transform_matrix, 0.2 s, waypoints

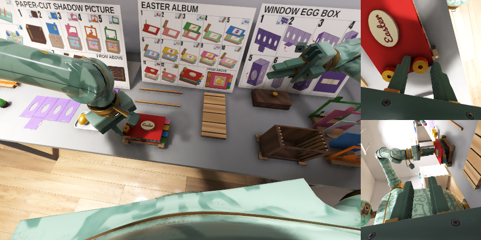R 452 -327 200, -4 99 -12, 14 -12 -98, 24. L 387 144 78, 0 0 -100, -64 77 0, 32. Base. Head -7 60. Camera 165 -9 478, 49 -6 -87, -13 -99 0
right matrix: 0.989 0.139 -0.044 0.452 0.060 -0.117 0.991 -0.327 0.133 -0.983 -0.124 0.200; gripper: 0.024
left matrix: -0.770 -0.638 0.003 0.387 -0.638 0.770 -0.002 0.144 -0.001 -0.004 -1.000 0.078; gripper: 0.032
base: 0.000 0.000 0.000
head: -0.129 1.049

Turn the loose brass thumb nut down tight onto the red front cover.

right matrix: 0.989 0.144 -0.042 0.452 0.060 -0.120 0.991 -0.326 0.138 -0.982 -0.127 0.200
left matrix: -0.564 -0.826 0.003 0.387 -0.826 0.564 0.000 0.143 -0.001 -0.003 -1.000 0.077
base: 0.000 0.000 -0.001
head: -0.130 1.047
